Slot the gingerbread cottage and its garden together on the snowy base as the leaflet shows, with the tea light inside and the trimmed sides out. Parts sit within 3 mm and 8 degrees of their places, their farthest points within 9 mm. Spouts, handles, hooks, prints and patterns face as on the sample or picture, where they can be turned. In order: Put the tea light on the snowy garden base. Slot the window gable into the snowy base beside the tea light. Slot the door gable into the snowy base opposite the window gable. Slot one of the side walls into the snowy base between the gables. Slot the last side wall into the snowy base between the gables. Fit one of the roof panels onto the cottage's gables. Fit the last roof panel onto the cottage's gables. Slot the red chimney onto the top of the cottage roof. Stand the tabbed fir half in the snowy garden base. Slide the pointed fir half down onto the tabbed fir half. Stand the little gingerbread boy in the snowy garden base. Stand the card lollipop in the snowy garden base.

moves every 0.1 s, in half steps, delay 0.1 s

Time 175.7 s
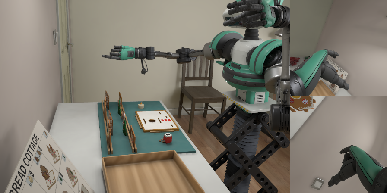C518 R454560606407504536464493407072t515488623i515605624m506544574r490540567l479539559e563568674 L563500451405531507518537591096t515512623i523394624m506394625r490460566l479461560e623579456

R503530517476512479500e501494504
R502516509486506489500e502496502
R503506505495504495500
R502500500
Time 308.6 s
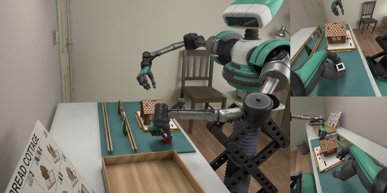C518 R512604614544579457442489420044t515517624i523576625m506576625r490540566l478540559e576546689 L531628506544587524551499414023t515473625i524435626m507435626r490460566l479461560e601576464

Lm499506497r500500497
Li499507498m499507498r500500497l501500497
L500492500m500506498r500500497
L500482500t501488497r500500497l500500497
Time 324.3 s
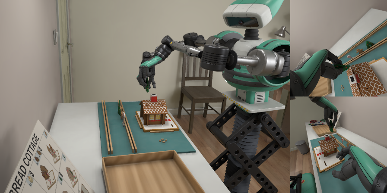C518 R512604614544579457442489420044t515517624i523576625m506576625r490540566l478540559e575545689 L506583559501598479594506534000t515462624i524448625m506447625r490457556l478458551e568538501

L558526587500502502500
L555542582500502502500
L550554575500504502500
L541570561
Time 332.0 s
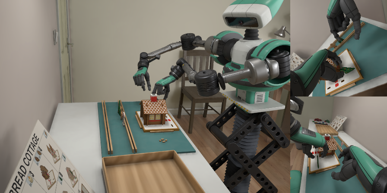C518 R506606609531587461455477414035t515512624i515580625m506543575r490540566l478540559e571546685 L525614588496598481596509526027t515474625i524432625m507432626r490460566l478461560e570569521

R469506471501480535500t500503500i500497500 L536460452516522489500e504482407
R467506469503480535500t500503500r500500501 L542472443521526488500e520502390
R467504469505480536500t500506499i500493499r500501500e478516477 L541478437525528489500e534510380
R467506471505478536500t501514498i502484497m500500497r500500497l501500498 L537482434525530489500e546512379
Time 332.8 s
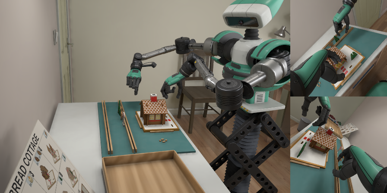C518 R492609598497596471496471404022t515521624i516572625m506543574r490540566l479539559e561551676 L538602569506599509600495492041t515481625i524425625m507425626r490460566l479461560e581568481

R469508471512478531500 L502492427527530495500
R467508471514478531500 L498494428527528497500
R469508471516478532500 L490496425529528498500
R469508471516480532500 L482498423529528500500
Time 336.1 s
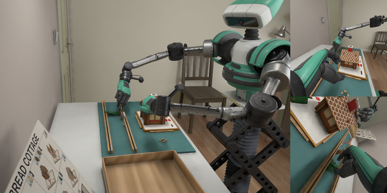C518 R471624584460590485536501407012t515529625i515568625m506543575r490540566l479539560e548558653 L519603513528572563571529436041t515481625i524425625m507425626r490460566l479461560e603576463

R500500500t500505500i500495500
Rt500505500i500495500
Rt500505500i501495500
Rt500505500i501495500
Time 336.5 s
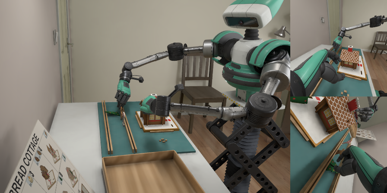C518 R471625584460590485536501407004t515534625i515563626m506543575r490540566l479539560e548558652 L519603513528572563571529436041t515481625i524425625m507425626r490460566l479461560e603576463

Rt500505500i501495500
Rt499505500i500495500
R500494500t500505500i500495500
R500486500i500495500
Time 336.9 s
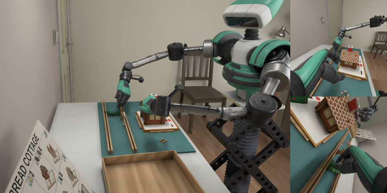C518 R471625584460590485536501407000t515540625i516557626m506543575r490540566l479539560e548558652 L519603513528572563571529436041t515481625i524425625m507425626r490460566l479461560e603576463

R500474500t500502499i500497499
R502462500t500508497i501492497m500500498r500500499l500500499
R502460500t501514495i502487495m500500497r500500497l501500497
R500468502t501506499i501495499m500500497e497480504
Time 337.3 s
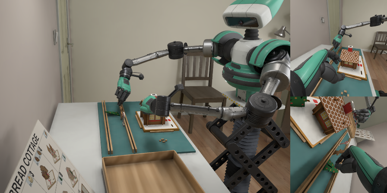C518 R471619584460590485536501407000t515542624i516553625m506543574r490540566l479539559e548556654 L519603513528572563571529436041t515481625i524425625m507425626r490460566l479461560e603576463

R500482500t501505499m500500497r500500497l501500497
Rt501504498i501496498m500500497r500500497
Rm500500497l500501498
Rr500501498
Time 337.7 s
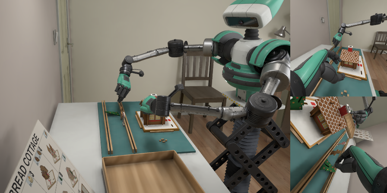C518 R471616584460590485536501407000t515542624i517554626m506543570r490540562l479539556e548553654 L519603513528572563571529436041t515481625i524425625m507425626r490460566l479461560e603576463

Ri501496499
Rt500503499
R500500500498504498500t500494501i499505501m500500501r500500501l500500501
R500500500499508496500t500479501i498519501m500500504r500500503l500500503
R498500500498516491500t500471500i498526500m500500506r500500504
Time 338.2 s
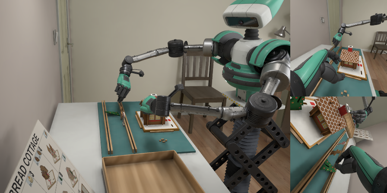C518 R471616584461591485534500406000t515540624i517556626m506543569r490541561l479540555e548553654 L519603513528572563571529436041t515481625i524425625m507425626r490460566l479461560e603576463

R498500500496522489500i499522499m500500502
R498502500495530485500m500500502r500500502l500500502
R498502500493534482500i500504500r500500502
R496502499493536482500t500499500
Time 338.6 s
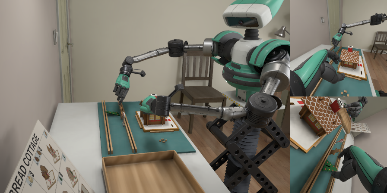C518 R470616584466594489518495402034t515513624i515581626m506543573r490541565l478540558e548553655 L519603513528572563571529436041t515481625i524425625m507425626r490460566l479461560e603576463

R496502499493536482500i500499500l501499501
R496502499495536483500t500501500e501486504
R498502500495536485500
R498502500495536485500
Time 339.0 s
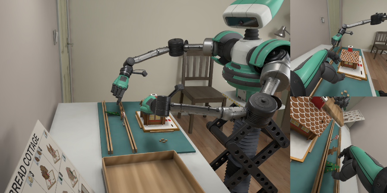C518 R470617584476597492492490401034t515513624i515580626m506543574r490541566l479539560e548552656 L519603513528572563571529436041t515481625i524425625m507425626r490460566l479461560e603576463

R498502500496538487500
R496502499496538487500
R496502499498538487500e497468495
R498504500498538487500
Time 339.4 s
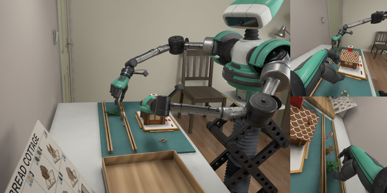C518 R469618584483598494465489407034t515513624i515580626m506543574r490541566l479539560e549549657 L519603513528572563571529436041t515481625i524425625m507425626r490460566l479461560e603576463

R498502498498538487500
R498502500498538487500
R496502499500538490500
R498502500500540490500e496468481
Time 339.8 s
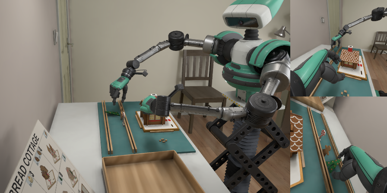C518 R469618584491599497441492419034t515513624i515580626m506543574r490541566l479539560e548542655 L519603513528572563571529436041t515481625i524425625m507425626r490460566l479461560e603576463

R498502500500540492500e497478485
R498502498499540494500e497482485
R498506500501540494500e495492485
R498502498501542494500e496500489
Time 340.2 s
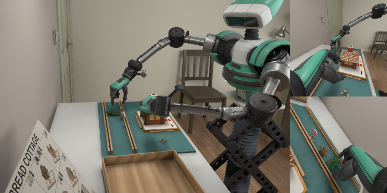C518 R469619584495600498422495438034t515513624i515580626m506543574r490541566l479539560e547537651 L519603513528572563571529435041t515481625i524425625m507425626r490460566l479461560e603576463

R498502498499542494500e497512495
R498502500499542496500e496518497
R498504500501540496500
R498504500500540498500
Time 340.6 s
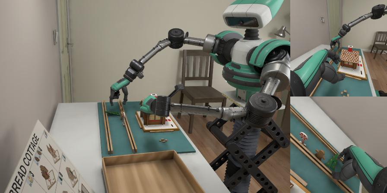C518 R469620584498600499407498463034t515513624i515580626m506543574r490541566l479539560e546538650 L519603513528572563571529435041t515481625i524425625m507425626r490460566l479461560e603576463

R498502498498540500500
R500504500498542500500
R498502500500542500500
R498502500500542502500
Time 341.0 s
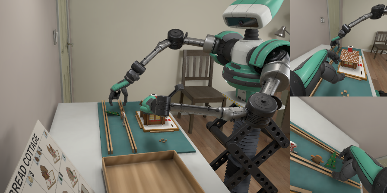C518 R468621584499600498400499490034t515513624i515580626m506543574r490541566l479539560e545539647 L519603513528572563571529436041t515481625i524425625m507425626r490460566l479461560e603576463

R500504498500540502500
R500506498498540502500
R500504500497540504500
R500502500497540506500
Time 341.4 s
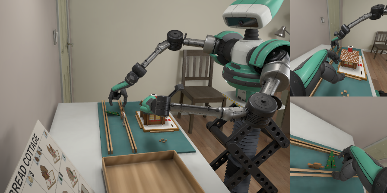C518 R468621583497600498402497519034t515513624i515580626m506543574r490541566l479539560e544540642 L519603513528572563571529436041t515481625i524425625m507425626r490460566l479461560e603576463

R500502500495540505500e496502471
R500504498495540505500
R500504500495540505500
R502504500495538505500
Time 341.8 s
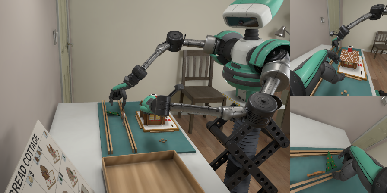C518 R467622583492600496411495545034t515513624i515580626m506543574r490541566l479539560e543541636 L519603513528572563571529436041t515481625i524425625m507425626r490460566l479461560e603576463

R500502500493538505500
R500504500493538505500
R500504500493540505500
R500504500491540506500
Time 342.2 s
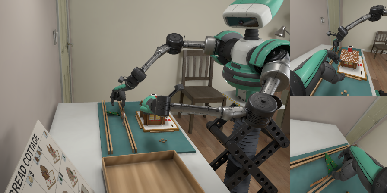C518 R467623583488599494424495565034t515513624i515580626m506543574r490541566l479539560e542544631 L519603513528572563571529435041t515481625i524425625m507425626r490460566l479461560e603576463

R500504498491538506500e501508474
R500504500488538508500
R500502498491536506500
R502504500491534506500
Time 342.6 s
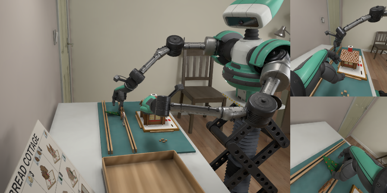C518 R467624583480598490447498585034t515513624i515580626m506543574r490541566l479539560e542546626 L519603513528572563571529436041t515481625i524425625m507425626r490460566l479461560e603576463

R500502498493528505500
R500502502495520503500
R500500500496512501500
R502500500498506502500
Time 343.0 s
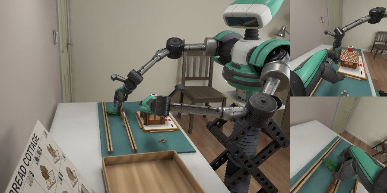C518 R467624583476597490462500593034t515513624i515580626m506543574r490541566l479539560e543549623 L519603513528572563571529436041t515481625i524425625m507425626r490460566l479461560e603576463

hold
hold
hold
R498506500
R496514497502500500500
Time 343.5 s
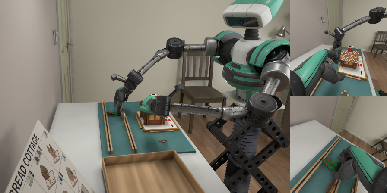C518 R467624583475596490465501594034t515513624i515580626m506543574r490541566l479539560e543549622 L519603513528572563571529436041t515481625i524425625m507425626r490460566l479461560e603576463

R494524497
R493530495504500501500
R493530495
R495524495
